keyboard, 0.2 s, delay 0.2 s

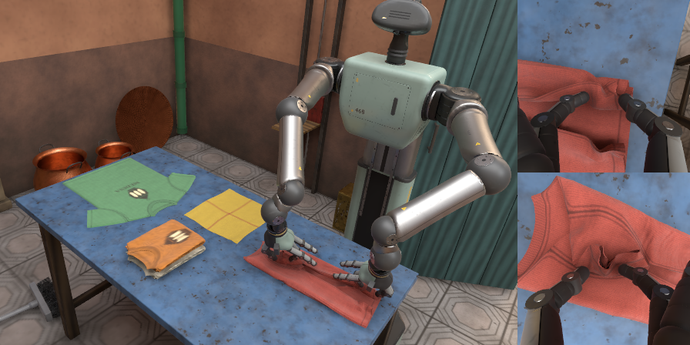R 131 878 1031, 20 94 28, 97 -15 -19, 36, tips 0 -28 145, 23 103 129, 0 26 146, -23 102 129. L 390 888 921, 10 90 42, 85 14 -51, 37, tips 0 28 145, 23 -102 129, 0 -26 146, -23 -103 129. Base. Camera 1716, 3 48 87, 100 -6 0

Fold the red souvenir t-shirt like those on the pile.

R> a4 r2 s5 L> a4 r1 s5 x1
